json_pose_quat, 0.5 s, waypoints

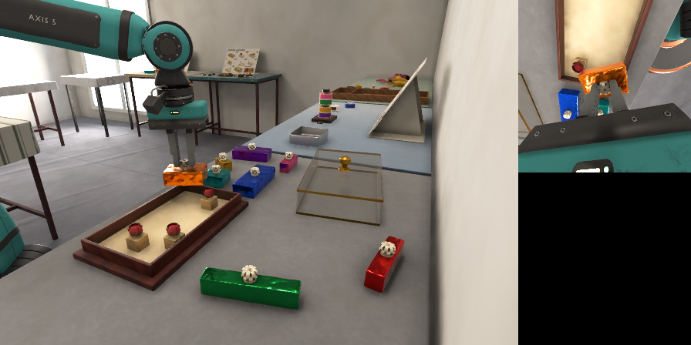R 346 244 907, 2 1 -100, -87 -49 -2, 20. Camera 807 -220 1137, -47 79 -38, 86 51 -1
{"arm": {"position": [0.346, 0.244, 0.907], "rotation": [0.009, -0.864, 0.504, -0.005], "gripper": 0.020}}

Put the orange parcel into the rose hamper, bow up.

{"arm": {"position": [0.349, 0.248, 0.917], "rotation": [-0.009, -0.776, 0.631, 0.006], "gripper": 0.000}}
